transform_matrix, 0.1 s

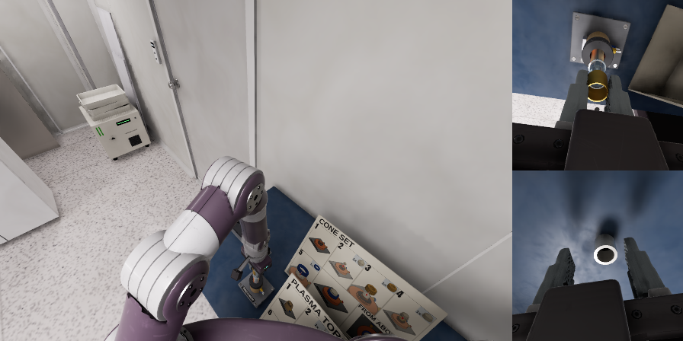R 95 -689 52, 0 2 -100, -69 -73 -1, 59. L 344 30 170, 1 0 -100, -71 -71 0, 23. Base. Camera 23 3 953, 72 6 -70, 8 -100 0
right matrix: 0.728 -0.685 0.001 0.095 -0.685 -0.728 0.018 -0.689 -0.012 -0.013 -1.000 0.052; gripper: 0.059
left matrix: 0.708 -0.706 0.008 0.344 -0.706 -0.708 -0.005 0.030 0.009 -0.003 -1.000 0.170; gripper: 0.023
base: 0.000 0.000 0.000

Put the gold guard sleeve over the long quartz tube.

right matrix: 0.727 -0.686 0.001 0.095 -0.686 -0.727 0.016 -0.689 -0.010 -0.013 -1.000 0.052
left matrix: 0.708 -0.706 0.007 0.343 -0.706 -0.708 -0.005 0.030 0.008 -0.001 -1.000 0.166; gripper: 0.000
